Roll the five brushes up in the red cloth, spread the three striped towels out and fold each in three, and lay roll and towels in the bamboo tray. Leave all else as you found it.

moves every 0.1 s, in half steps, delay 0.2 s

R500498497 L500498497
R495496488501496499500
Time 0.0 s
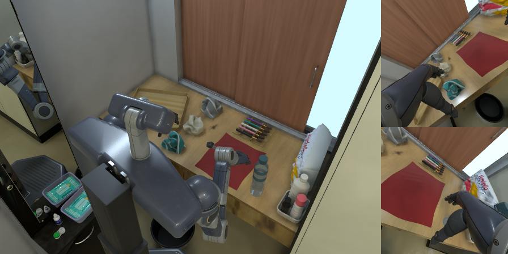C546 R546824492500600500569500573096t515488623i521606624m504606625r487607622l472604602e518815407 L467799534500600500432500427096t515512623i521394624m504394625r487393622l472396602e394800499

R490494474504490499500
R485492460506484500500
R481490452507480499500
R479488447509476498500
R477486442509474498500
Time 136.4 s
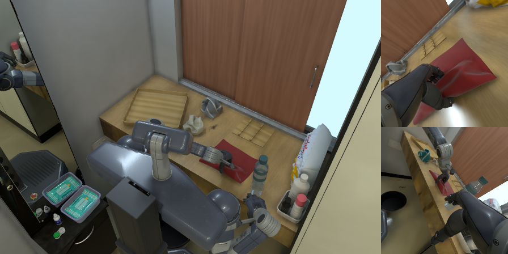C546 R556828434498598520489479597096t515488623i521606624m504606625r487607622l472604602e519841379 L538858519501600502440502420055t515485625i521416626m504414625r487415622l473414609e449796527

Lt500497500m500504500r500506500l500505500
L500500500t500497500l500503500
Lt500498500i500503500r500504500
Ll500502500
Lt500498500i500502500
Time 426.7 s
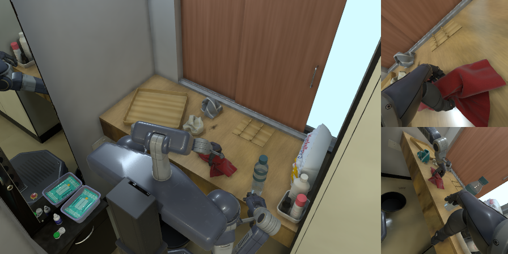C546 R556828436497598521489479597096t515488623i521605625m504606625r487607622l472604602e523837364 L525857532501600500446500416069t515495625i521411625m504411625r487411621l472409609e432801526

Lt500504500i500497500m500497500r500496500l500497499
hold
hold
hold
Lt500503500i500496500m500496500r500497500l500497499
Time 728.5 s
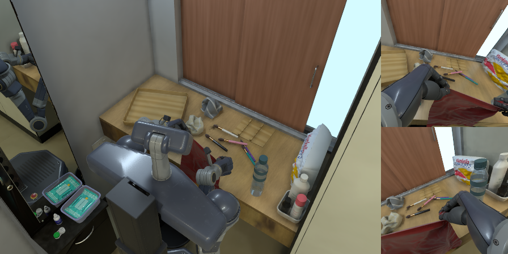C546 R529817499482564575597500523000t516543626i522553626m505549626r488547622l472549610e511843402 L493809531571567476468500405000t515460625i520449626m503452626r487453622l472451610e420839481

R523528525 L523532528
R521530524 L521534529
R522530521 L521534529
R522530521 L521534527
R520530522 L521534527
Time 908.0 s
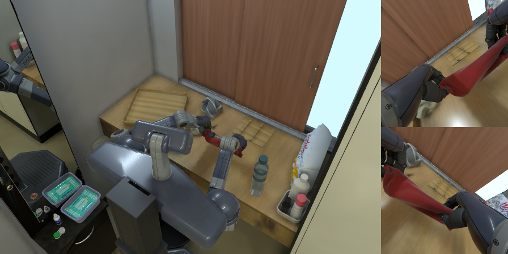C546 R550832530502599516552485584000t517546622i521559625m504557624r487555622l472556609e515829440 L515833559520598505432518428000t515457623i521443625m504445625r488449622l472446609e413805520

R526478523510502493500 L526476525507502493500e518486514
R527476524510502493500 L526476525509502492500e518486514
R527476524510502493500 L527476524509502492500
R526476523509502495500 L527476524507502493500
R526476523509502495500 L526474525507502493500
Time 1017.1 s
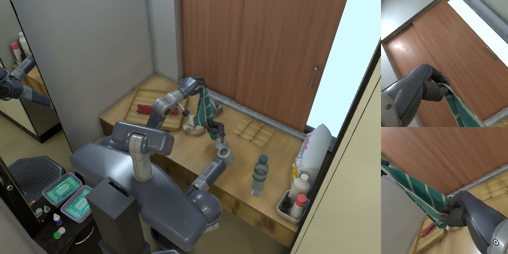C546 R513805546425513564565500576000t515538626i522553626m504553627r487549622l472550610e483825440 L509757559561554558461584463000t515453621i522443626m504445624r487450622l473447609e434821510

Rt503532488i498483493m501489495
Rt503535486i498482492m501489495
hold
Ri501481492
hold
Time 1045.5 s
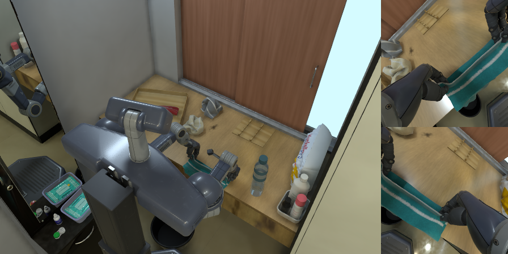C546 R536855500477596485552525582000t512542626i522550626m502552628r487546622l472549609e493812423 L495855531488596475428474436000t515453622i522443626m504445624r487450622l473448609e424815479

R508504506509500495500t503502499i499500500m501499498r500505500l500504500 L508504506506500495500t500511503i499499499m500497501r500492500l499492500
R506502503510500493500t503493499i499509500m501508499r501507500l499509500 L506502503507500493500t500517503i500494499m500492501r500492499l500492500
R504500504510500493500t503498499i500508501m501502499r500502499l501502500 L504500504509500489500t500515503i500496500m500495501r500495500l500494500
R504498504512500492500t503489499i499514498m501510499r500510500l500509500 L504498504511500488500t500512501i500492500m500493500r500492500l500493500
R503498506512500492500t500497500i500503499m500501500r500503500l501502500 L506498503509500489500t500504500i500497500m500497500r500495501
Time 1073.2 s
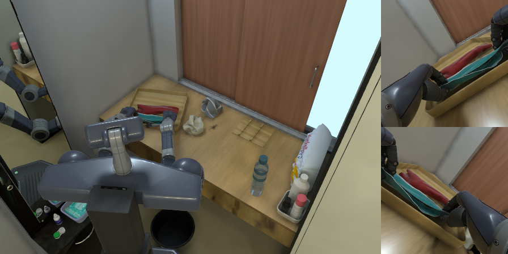C546 R459853599495590544505456590000t515539626i518555627m504553626r487547622l472549609e468823475 L411853606521590539476543413000t516458624i522443626m504445626r487451621l472449609e390826487

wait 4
R501498499t503530487i501482493 L501496499t500491497i499508497
R501496501t502519492i501489495m501496497r500504500l499505501 L501494501t500497498i499504498m500501499r500496501l499496500
R503494503t501503497i502503499m500504498r501506499l499510501 L503494503t499505500i499498499m500496499r500492500l499491500
R501496504t500500499i502499499m500501499r500507500l500507500 L503496503t499506501m500496500l500493500
R501496504t499490499i502508499m500509499r500515500l501512500 L503496503t499512501i500493500m500491500r500490500l501489500
R503494503t499493500i501503499m500505500r500508500l501505500 L500494503t500507500i500496500m500496500l500494500
R509494498t499489500i500509499m500509500r500509500l500507500 L494494503t500507500i500494500m500494500r500492500l500493500
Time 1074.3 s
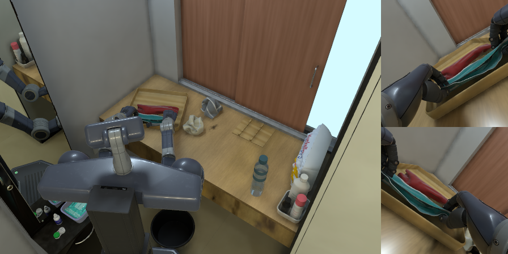C546 R459853601495590544505456590003t516539624i521557626m504556625r488554622l472557609e468822477 L411852607521590539476543413006t515463624i521442625m504442625r487444621l472442609e390825488

R516494494t500496500i500503500m500503501r500503500l500504500 L487494504i500497500m500497500l500496500
R520494493t500494500i500506500m500505500r500506500l500507500 L484492506t500505500i500495500m500495500r500494500l500494500
R522494491i500503500m500503500 L484492506t500504500
R523494493t500496500i500504500m500505500r500505500l500506500 L483494505t500504500i500496500m500496500r500496500l500495500
R522494494m500503500 L481494503t500503500
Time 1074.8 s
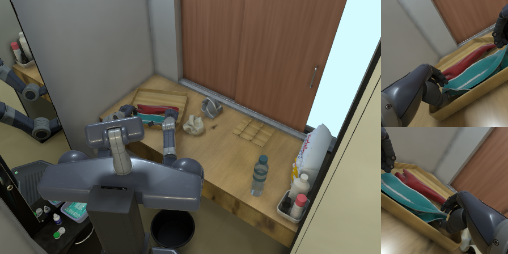C546 R462851601495590544505456590022t515529624i521565625m504565625r488565622l472566610e469823477 L409851609521590539476543413022t515471624i521435625m504435625r487434621l472433609e389824490

R522494494 L481494503
R522496494 L482496501
R522496494 L482496501
R522496494 L482494501
R514488495 L489486499
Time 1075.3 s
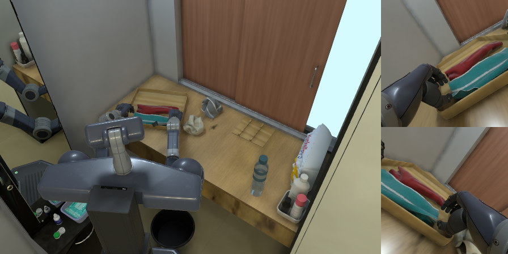C546 R468850599495590544505456590029t515525624i521569625m504569625r487570622l472572610e472825475 L403850610521590539476543413030t515475624i521431625m504431625r487431622l473428609e387822491

R509478498 L496478498
R504472496 L497472497
R502470496 L500470494
R496464496499500501500 L505464490497500500500
R492458494496500501500 L508458488496500501500
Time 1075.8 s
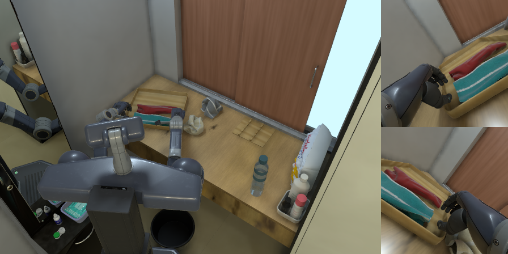C546 R471846599495590544506456590029t515525624i521569625m504569625r487570622l472572610e473825476 L400846611521590539476543413030t515476624i521431625m504431625r487431622l473428609e386821492

R489454494494500500500 L509452486494500503500
R488452492494500500500 L512452484494500503500
R485450492494500500500 L514450482494500503500
R488454492493500501500 L512454484494500503500
R493470495 L506470489
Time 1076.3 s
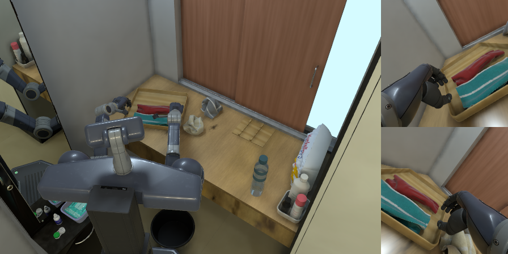C546 R468834597495591540506460591029t515525624i521569625m504569625r487570622l472572610e470821479 L403834607520592535476539411030t515476624i521431625m504431625r487431622l473428609e387820493

hold
R500498497
hold
R500502500 L502498496
R497520511503500500500 L503496494
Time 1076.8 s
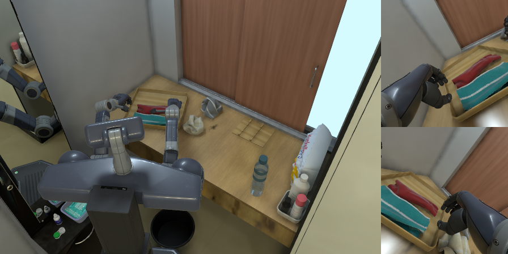C546 R467829597494592538506463593029t515525624i521569625m504569625r487570622l472572610e470820480 L404829606519592533476537410030t515476624i521431625m504431625r487431622l473428609e387820494

R493538522506500500500 L507494493501502499500
R490548525507500499500 L507492493
R490548525507500499500 L506492492501500499500
R492546524507500499500 L508492490503500500500
R493542519506500500500 L509492489503500500500
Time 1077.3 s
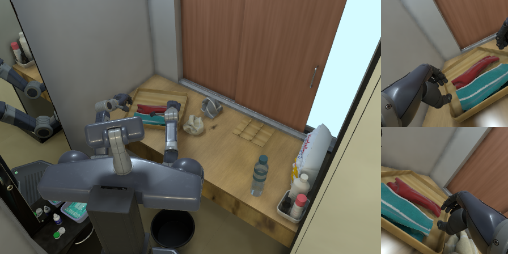C546 R464839603495591542505459591029t515525624i521569625m504569625r487570622l472572610e471819481 L405828605520592534476538411030t515476624i521431625m504431625r487431622l473428609e387820493

R495536515 L511490488504500499500
R497530511503500500500 L511490488
R500526506 L511490488501502499500
R501526504 L511490488504502499500
R501524504 L511490488
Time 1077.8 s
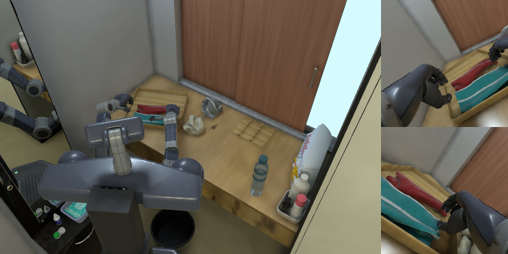C546 R463850608495590544505456590029t515525624i521569625m504569625r487570622l472572610e472817483 L407826602521591536475541412030t515476624i521431625m504431625r487431622l473428609e388822491

R500520503 L513488488504500499500
R503510506 L513488488
R504502507 L512488486504500499500
R502500509 L512488486
R504498510t501499500 L512488486504502499500
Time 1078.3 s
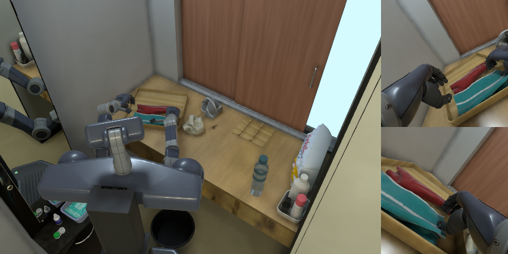C546 R463854610495589544505456590029t515525624i521569625m504569625r487570622l472572610e473814486 L410823599522589540476545414030t515476624i521431625m504431625r487431622l473428609e389825489

R504498510 L511488488
R505496509 L512490486504500499500
R503486503 L512488486
R501474499 L511488488501502499500
L508490490501502499500
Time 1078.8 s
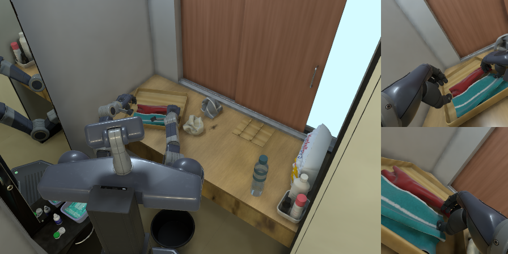C546 R464853613495590544505456590030t516525624i521569625m504569625r487570622l472572610e474810489 L413820597523587543476548416030t515476624i521431625m504431625r487431622l473428609e390827486

R502492496t499500500
hold
hold
R508472490 L505494493503500500500
R512446486 L511490488504500499500
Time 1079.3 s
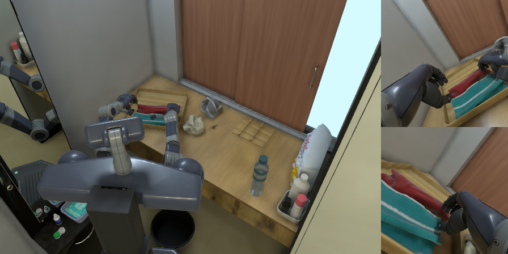C546 R464851613495590544505456590030t515524624i521569625m504569625r487570622l472572610e473811489 L414819596524587543475548416030t515476624i521431625m504431625r487431622l473428609e390827486

R513436485 L513488485504500499500
R515438484 L512488486504500499500
R518442481 L511488488504500499500
R522450477t500495500i500505500m500505500r500505500l500504500 L511490488
R530458468499504501500t500487500i500513500m500513500r500512500l500512500 L511490488503502500500
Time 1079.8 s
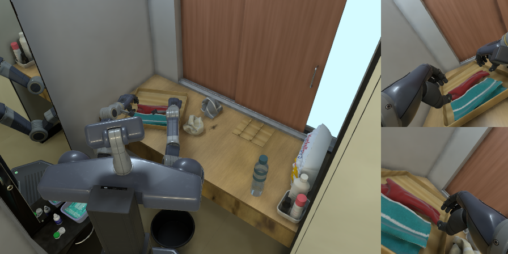C546 R467837610495589545505456589030t515524624i521569625m504569625r487570622l472572610e472814487 L417817593525585546476551418030t515476624i521431625m504431625r487431622l473428609e391828484

R539464459499508501500t500486500i500514500m500514500r500512500l500514500 L511490488504502499500
R546472450497510500500r500510500 L511488488
R551476446497512500500t500495500 L511488488504500499500
R551478446497512500500 L509490489
R551480446497510500500 L508492490503500500500
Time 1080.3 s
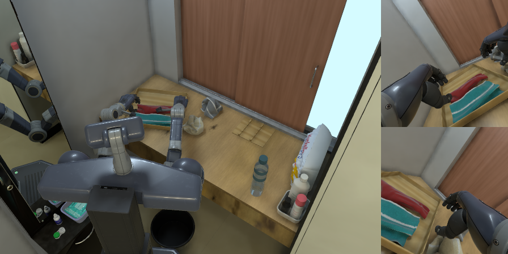C546 R478826598498590544512457589059t515510624i521584625m504584625r487584622l472587610e473821480 L420814590526583549476555420030t515476624i521431625m504431625r487431622l473428609e392830482

R552480445497510500500 L508494490
R552478445497510500500 L508494490501502499500
R551478446497510500500e501512483 L506492492
R548480449499510501500 L505494493503500500500
R530486468 L504496496
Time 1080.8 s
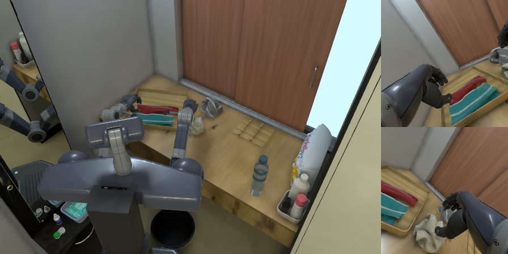C546 R493821583502591542521459589060t515509624i521584625m504584625r487584622l472587610e474827474 L422812588527582550475556421030t515476624i521431625m504431625r487431622l473428609e392830481

hold
R501500499499502499500
hold
hold
hold
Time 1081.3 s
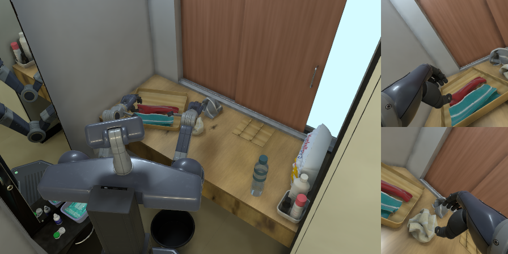C546 R496819579503591541524459588060t515509624i521584625m504584625r487584622l472587610e475828472 L422812588527582551475557421030t515476624i521431625m504431625r487431622l473428609e392831480

hold
R500516500499508501500t500507500i500495500m500495500r500495500l500496500
R501534501497516503500
R501540501497518503500i500495500m500495500r500495500
R503540500497518500500i500499500m500499500r500497500l500496500
R503540500497518500500t501510499i499495500m500498500
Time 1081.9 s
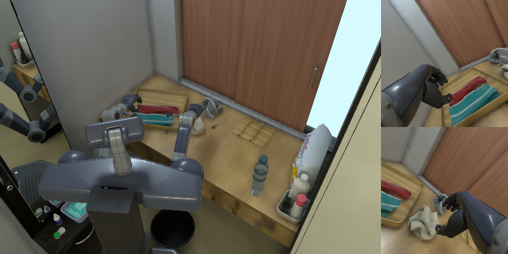C546 R497825580506592539532461586049t515515624i521579625m504579625r487580622l472583610e473828471 L422812588527582551475557421030t515476624i521431625m504431625r487431622l473428609e392831480

R501538501497518503500t500503500i500498500m500499500 L500498497
R501540501496518501500t501511498i500493499m500496499
R501540501497518500500t500495500i500501500m500499500
R501538501499518501500
R503536503497516503500
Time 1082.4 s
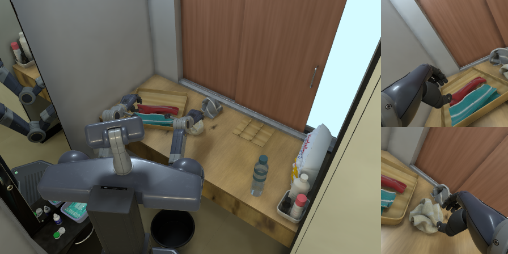C546 R497837580511593535547464581036t516524623i521574625m504576625r487578622l472580610e472829469 L422812588527582551475557421030t515476624i521431625m504431625r487431622l473428609e392831480

R504534504497510500500t500497501
R505534506
R505532506
R505530509
R505530509
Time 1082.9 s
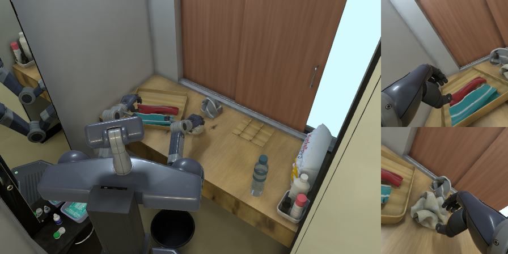C546 R498846582513594532554466577046t515516624i521577625m504577625r487578622l472580610e471829469 L422812588527582551475557421030t515476624i521431625m504431625r487431622l473428609e392831480

R504528507
R503516503
hold
hold
Rt500505500i500496500m500496500r500496500l500498500
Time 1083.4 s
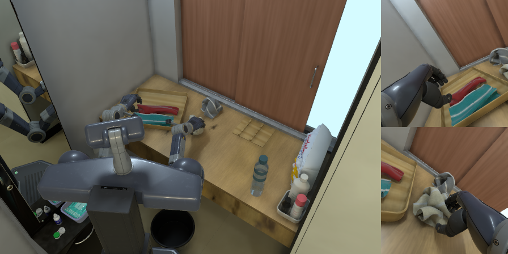C546 R499853584513594532554466577046t515517625i521577625m504577625r487578622l472580610e473829469 L422812588527582551475557421030t515476624i521431625m504431625r487431622l473428609e392831480

Ri500495500m500495500r500495500l500497500
Rt500505500i500495500r500495500
Rt500505500i500495500m500495500r500495500l500497500
Rt500505500i500495500m500495500r500495500l500497500
Rt500505500i500495500m500495500r500495500l500497500
Rt500505500i500495500m500495500r500494500l500496500
